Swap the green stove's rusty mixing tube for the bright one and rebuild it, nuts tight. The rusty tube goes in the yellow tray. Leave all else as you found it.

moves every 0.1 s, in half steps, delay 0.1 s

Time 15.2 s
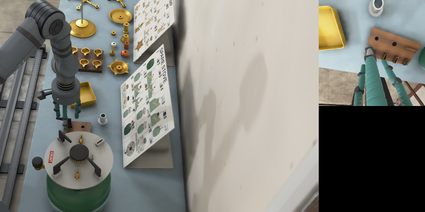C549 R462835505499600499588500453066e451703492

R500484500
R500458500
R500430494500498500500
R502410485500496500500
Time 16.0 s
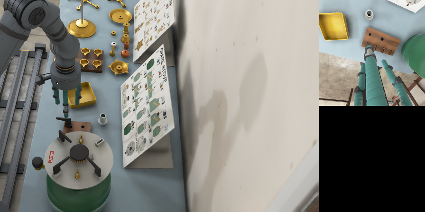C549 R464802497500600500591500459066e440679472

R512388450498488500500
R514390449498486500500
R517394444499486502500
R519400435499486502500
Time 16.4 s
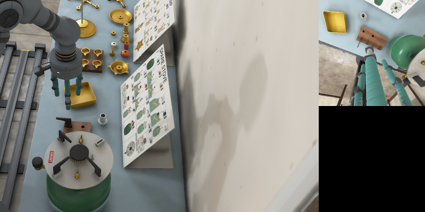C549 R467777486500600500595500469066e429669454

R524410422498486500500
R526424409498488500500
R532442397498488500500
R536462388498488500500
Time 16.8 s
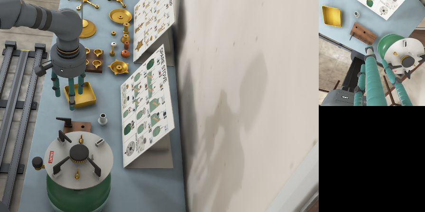C549 R472759466501600501598499479066e423666439

R536480383498488500500
R536494382498488500500
R535502386498490500500
R532508397498494500500
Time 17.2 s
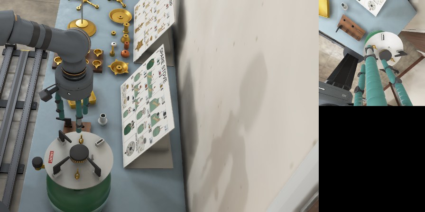C549 R480757441500600501599500487066e424666428

R524520422498496499500
R514540457
R504540484
R501520496
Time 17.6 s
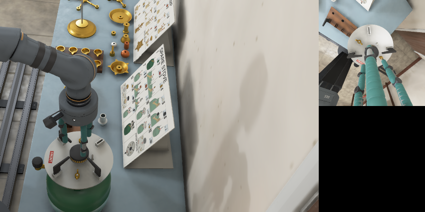C549 R483764429500600500599500489066e428668424

hold
hold
R500500502500498500500
hold
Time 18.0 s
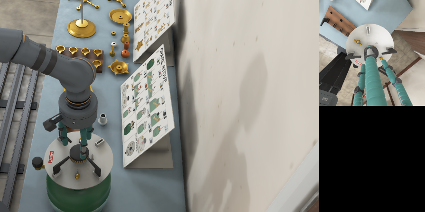C549 R483764429500600500599500490066e428668424

hold
R500516500
R500532500
R500540500
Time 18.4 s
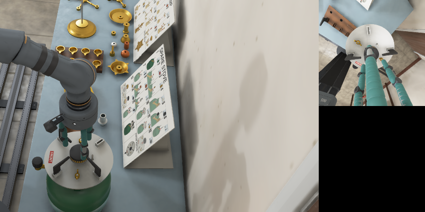C549 R483768429500600500600500490066e430668424

R500538500498500500500
R500536500
R498534500
R500528500500500500500
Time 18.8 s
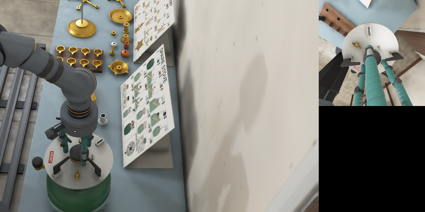C549 R483776429500600499600500490066e434670424

R500522500
R500512500
hold
hold
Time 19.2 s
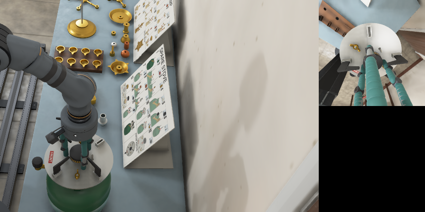C549 R483779429499600499600500490066e435671425

R500500500500500500480
R500500500
hold
hold
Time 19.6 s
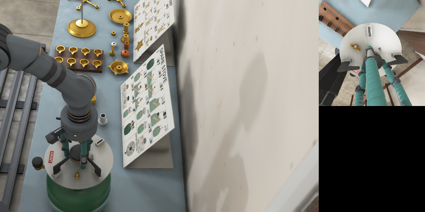C549 R483779429499600499600500490056e435671425

hold
hold
hold
hold
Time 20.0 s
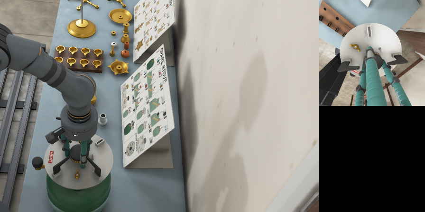C549 R483779429499600499600500490056e435671425

R500496500
R500472500
R500440500
R500412502
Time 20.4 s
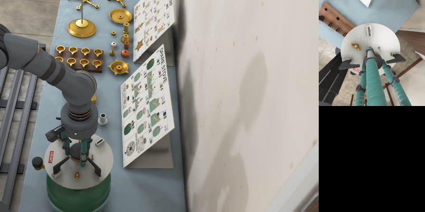C549 R483773429499600499600500490055e432669424

R503402512500502500500
R521424548500508502500
R539458589500514502500
R551486613498518500500
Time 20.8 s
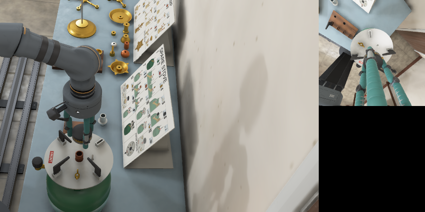C549 R487757439499600500599501484055e432669430

R552504615500520498500
R544532602501522498500
R538560585501524498500
R531584564501524498500
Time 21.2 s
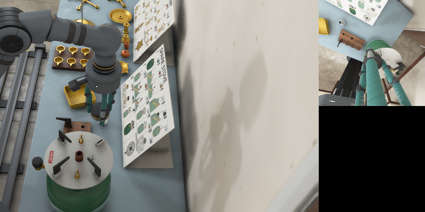C549 R498765462498600498595501468056e445675444

R522598548503524497500
R513600534503522497500
R510598522501522498500
R508596516501522498500
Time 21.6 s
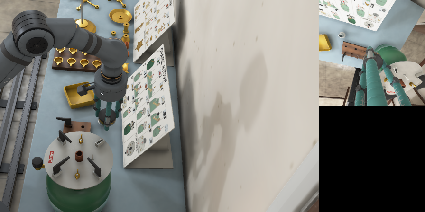C549 R502787470499600499587500451056e455683452

R505592513501520498500
R504586509501518498500
R503582505502516500500
R503576503502514500500
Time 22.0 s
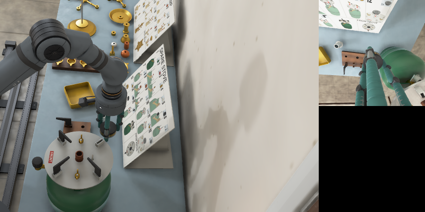C549 R503808473499600500580501440055e463693457

R502572501501512498500
R502568500501512498500
R500562500500510498500
R500556500500508500500e517544504
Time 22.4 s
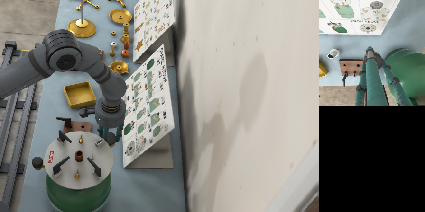C549 R503823473500600500574500433055e469702460

R500552500502508500500
R501548498501506498500
R502542500500504498500
R500538500500504500500
